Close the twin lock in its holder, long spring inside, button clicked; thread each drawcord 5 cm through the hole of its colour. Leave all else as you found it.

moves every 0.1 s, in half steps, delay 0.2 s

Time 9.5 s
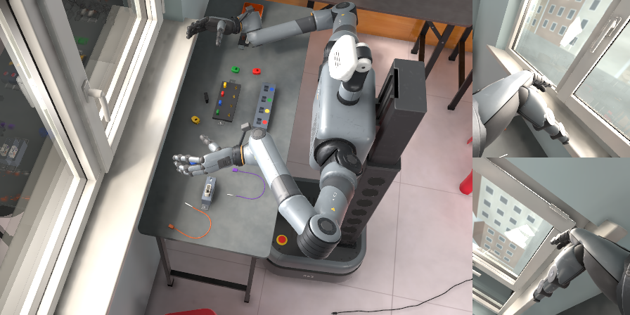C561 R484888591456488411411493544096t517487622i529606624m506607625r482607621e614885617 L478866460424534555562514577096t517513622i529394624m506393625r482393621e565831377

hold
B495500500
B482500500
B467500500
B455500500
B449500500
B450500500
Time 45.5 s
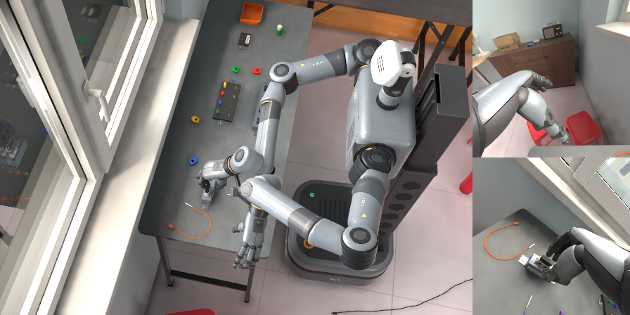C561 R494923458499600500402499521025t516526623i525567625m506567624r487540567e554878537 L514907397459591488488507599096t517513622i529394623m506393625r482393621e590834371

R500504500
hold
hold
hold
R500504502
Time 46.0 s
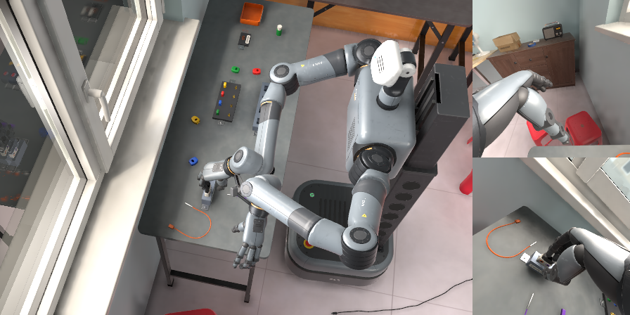C561 R494925458500600500402500520025t516526623i525567625m506567624r487540567e554879537 L514907397459591489488507599096t517513622i529394623m506393625r482393621e590834371

R500510502
R500516500
R500520500
R500524502i500502501m500501501
R500526502
R502530500m500502501
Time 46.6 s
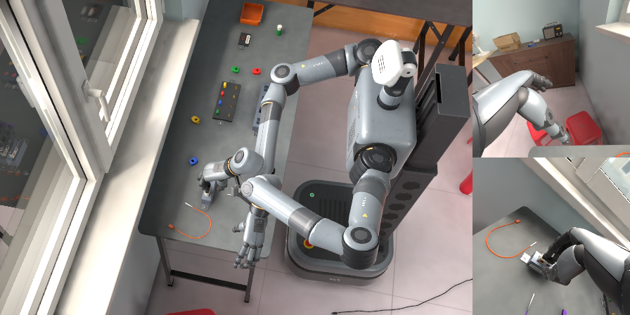C561 R494925458498600500402498520024t516526623i525566624m506566624r487540567e554879537 L515906397459591488488507599096t517513622i529394623m506393625r482393621e590834371

R502532500i500504501m500503502
hold
Rm500504502
Ri500505502
hold
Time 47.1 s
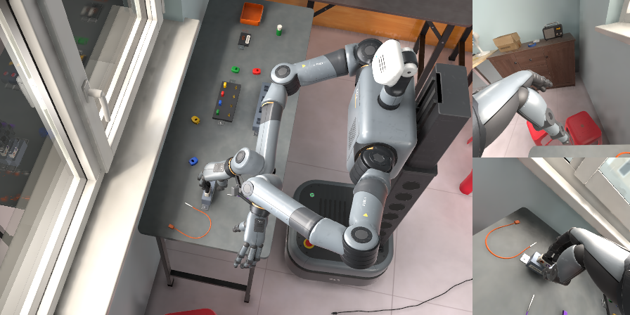C561 R494925458497600500402497520024t516526623i525566624m506566624r487540567e554880538 L515906397459590488488507599096t517513622i529394623m506393625r482393621e590834371

Rm500505503
Ri500505502 Lm500503500
Ri500506502 Lm500519498r501513502
Lm500547484r504545493
Rm500505503 Li500501500m500555461r505560469
Lm500539456r503547451
Ri501506502 Lm500515469r501521456
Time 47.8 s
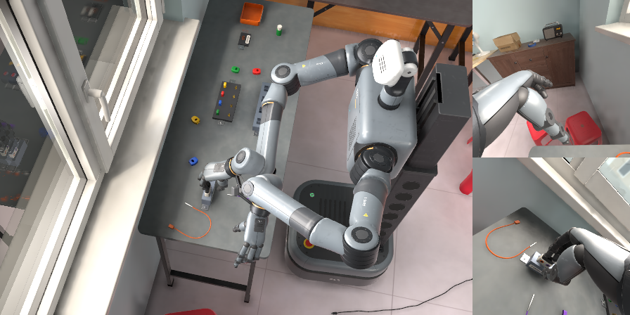C561 R494925458497600500402497520025t516526623i525566625m506567624r487540567e554880537 L515906397459590488488507599078t517513622i529395624m506441607r486439612e590834371

hold
Ri501506501 Lm500501496
Rm500505502 Lt500499500i500503501r500500497
R499506508i501507501 L475506509502500498500t500494502i499512502m500500499
R498470518 L448510523504500498500t500488502i499516499
